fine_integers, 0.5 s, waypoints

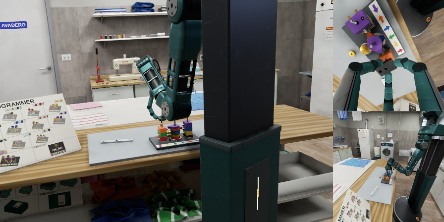R 396 -124 144, -1 1 -100, -6 100 1, 32, tips 0 -24 152, 20 12 152, -21 12 152. Base. Camera -602 658 473, 75 -61 -23, -64 -77 -5
39591,-12416,14430,876,-31343,-129,3156,0,-2383,15190,2043,1180,15241,-2149,1241,15158,0,0,0

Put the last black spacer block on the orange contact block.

39625,-12421,12432,879,-31349,-125,1608,0,-1784,14991,1694,780,15042,-1648,640,14957,31,0,10
